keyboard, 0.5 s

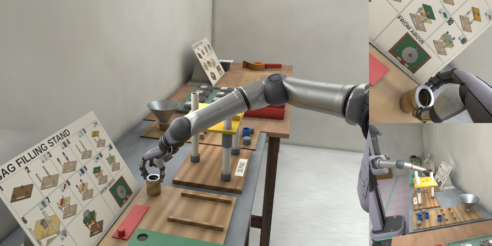R -105 558 945, 0 100 1, -89 0 45, 40, tips 13 11 105, 20 64 106, 5 64 105, -8 34 55. Base. Camera 617, 0 37 93, 100 1 0

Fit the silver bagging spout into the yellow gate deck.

> r47 x17 thumb 0 10 -3 index 0 -6 -1 middle 0 -5 -2 ring 0 0 -3
